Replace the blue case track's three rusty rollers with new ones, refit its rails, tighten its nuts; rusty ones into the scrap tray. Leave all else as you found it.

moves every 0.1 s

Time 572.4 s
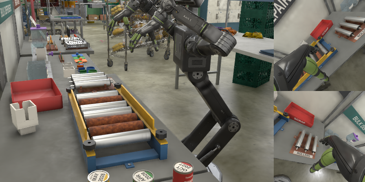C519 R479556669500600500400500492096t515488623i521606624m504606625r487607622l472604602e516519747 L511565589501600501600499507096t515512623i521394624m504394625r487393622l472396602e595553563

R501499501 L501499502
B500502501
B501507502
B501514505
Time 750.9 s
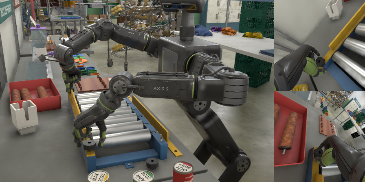C519 R422610580500600500513500599018t514524624i514570625m506544563r490543556l478541551e462545614 L465611448501600501600499496032t516486624i516420626m507457570r490459560l478461555e565563438

R502498500500536500500 Lt499499500m499499504r500500504l500500502
R502498500500523500500 Li499501500r500499503l501500502
Lr500500502
Lm500500501r500500502l501500502
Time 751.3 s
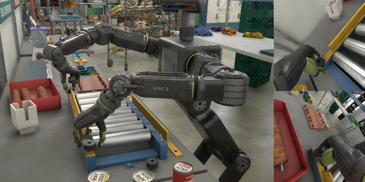C519 R422610580500600500546500589018t512524624i514570625m506544563r490543556l478541551e461549611 L465611448501600501600499496031t515486624i515421626m506456574r490459564l478460557e565563438

Rt506532488l500500499
Lr500501501
Lr500501501l500500501
L501499500499502500500
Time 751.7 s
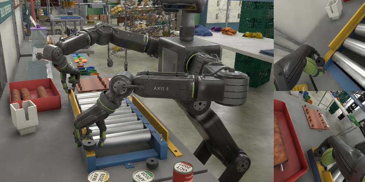C519 R422610580500600500546500589018t513524624i514570625m506544563r489543556l478541551e461549611 L465611448501600501600499496031t515485624i515421626m506456574r490459566l479460559e565563438

L501499500499503500500l500501501
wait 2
R502497499t504525492i504474491
Rt501509498i501491498
Rt500499500i500501500
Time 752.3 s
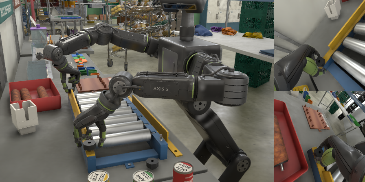C519 R422610580500600500546500589019t513524624i514571625m506544563r489543556l478541551e461549610 L465611448501600500600499493031t515485624i515421626m506456574r490460566l478461560e565563438

R503498500500496500500t500497500i500503500
R502498500500479500500t500495500i500504500
R501498501499460500500t501490500i500508500m500499505r500499502l501499503e504482512
R500499502499451500500t502493500i501508499m500500506r500498506l500499503
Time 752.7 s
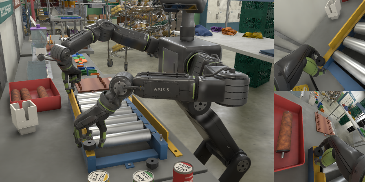C519 R422610579499600500509500600029t513517624i514578626m506544566r490542557l478541552e462545613 L465611448501600501600499493031t515485624i515421626m506456574r490460566l478461560e565563438

R500500503500449500500i501503500m500500506r500499504l501498506
R500500502500449499500m500500506l500499503e505484529
R501499502499449499500i500498500m500499505r501498504
R501499502499450500500l500500502e507489537
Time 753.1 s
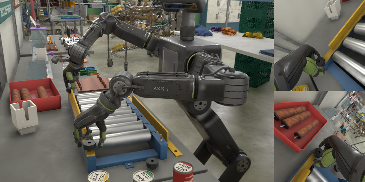C519 R422610579500600500437500578032t515514624i515579625m506543573r490540563l478539556e464538626 L465611448501600501600499493031t515485624i515421626m506456574r490460566l478461560e565562438

R501500501499450500500i500499500m500500502
R501499501500450500500r500500502
R501499501499450499500r499501502l501500502e510504545
R501500501499449499500l501500502
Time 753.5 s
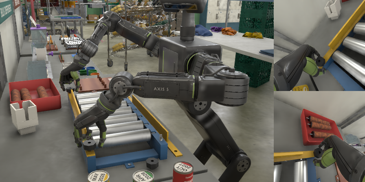C519 R422610579500600500401501514032t515514624i515579625m506543574r490540566l479539558e468537644 L465611448501600501600499493031t515485624i515421626m506456574r490460566l478461560e565563438

R501500502499452500500r500501501
R501499502499471500500
R501499502500490500500
R500499500 L501499500
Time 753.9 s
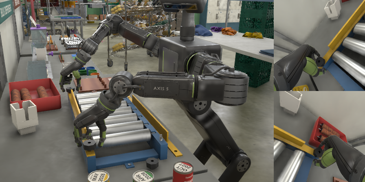C519 R422610580500600500402500478032t515514624i515579625m506543574r490540566l479539559e471541656 L465611448501600500600499493031t515485624i515421626m506456574r490460566l478461560e565563438

hold
Rt501505501i500495500
hold
Rt500505500i500495500
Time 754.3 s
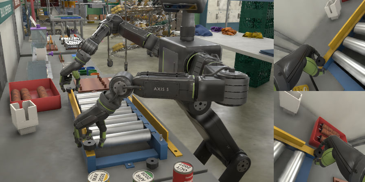C519 R422610579500600500402500478026t515518625i515575625m506543574r490540566l479539559e471541656 L465611448501600501600499493031t515485624i515421626m506456574r490460566l478461560e565563438

Rt500504500i500495500
Rt500504500i500495500
Rt500504500i500495500
Rt500505499i500494499r500500499
Rt501518495i502482495m500500497r500500497l500500498
Rt503530490i504471489
Rt503533489i505468488m500500497r500500497l501500497
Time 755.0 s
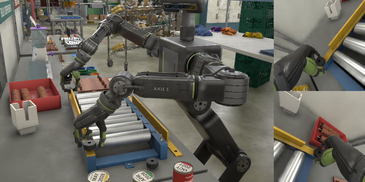C519 R422610579500600500402500478020t515522624i515570625m506544572r490540564l479539558e471541656 L465611448501600501600499493031t515485624i515421626m506456574r490460566l478461560e565563438

R501499502500503500500t503534488i505468487m500500497r500500497e500496497
R501499502500518500500m500500497l501501498e496492484
R501499502500536500500m500500497r500500497l500500498
R500499503500545501500m500500497r500500497l500500498e489490460
